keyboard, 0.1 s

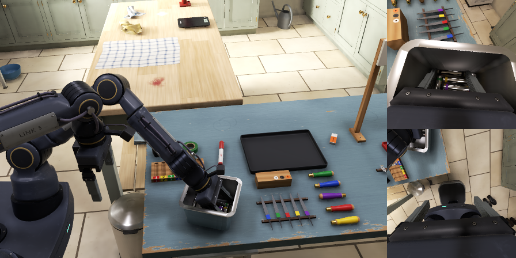R -247 604 600, 0 100 0, -5 0 -100, 110. L 74 903 738, 62 77 -17, -27 0 -96, 70. Camera 928, -3 61 79, 100 4 0

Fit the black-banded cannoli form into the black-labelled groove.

L> a3 r12 w1 x4
